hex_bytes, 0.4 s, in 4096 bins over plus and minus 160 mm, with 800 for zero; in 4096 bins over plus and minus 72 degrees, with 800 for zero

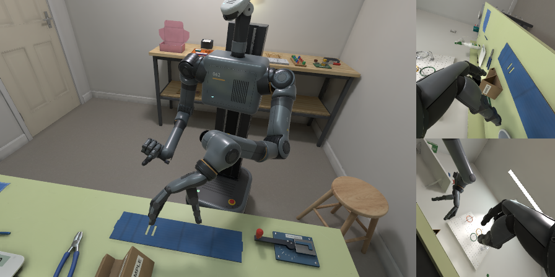R -206 551 600, -20 -10 -98, 41 -91 1, 11, tips 17 27 124, 25 66 125, 6 44 75, -13 40 67. L -53 499 319, -7 79 -61, 99 12 4, 96, tips 17 13 122, 29 -106 123, 6 -107 125, -18 -107 121. Base. Camera 606, 4 59 81, 100 -6 0

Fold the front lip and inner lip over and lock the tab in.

9B471790D85288698EE24800800800800800800800800800800800800966827A137949AC811000800800800800800800800800800800800800800800800
